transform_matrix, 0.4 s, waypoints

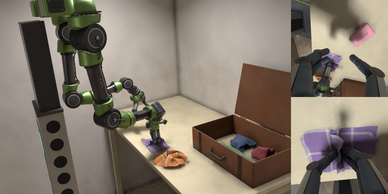R 439 -20 18, 0 0 -100, -6 -100 0, 0, tips 0 -10 146, 12 7 147, -12 7 147. L 458 174 123, 1 -26 -97, 98 20 -4, 50, tips 0 34 146, 12 -33 147, -12 -33 147. Base. Camera -218 -1438 815, 38 87 -31, 90 -43 -9
right matrix: 0.998 -0.055 0.004 0.439 -0.055 -0.998 0.004 -0.020 0.004 -0.005 -1.000 0.018; gripper: 0.000; thumb: 0.000 -0.010 0.146; index: 0.012 0.007 0.147; middle: -0.012 0.007 0.147
left matrix: -0.201 0.980 0.012 0.458 0.945 0.197 -0.260 0.174 -0.257 -0.041 -0.966 0.123; gripper: 0.050; thumb: 0.000 0.034 0.146; index: 0.012 -0.033 0.147; middle: -0.012 -0.033 0.147
base: 0.000 0.000 0.000

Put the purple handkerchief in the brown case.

right matrix: 0.998 -0.055 0.002 0.439 -0.055 -0.998 0.003 -0.021 0.002 -0.004 -1.000 0.028; thumb: 0.000 0.008 0.137; index: 0.012 -0.007 0.141; middle: -0.012 -0.007 0.140
left matrix: -0.201 0.980 0.012 0.458 0.945 0.197 -0.260 0.174 -0.257 -0.041 -0.965 0.123; gripper: 0.051; thumb: 0.000 0.035 0.146; middle: -0.012 -0.034 0.147
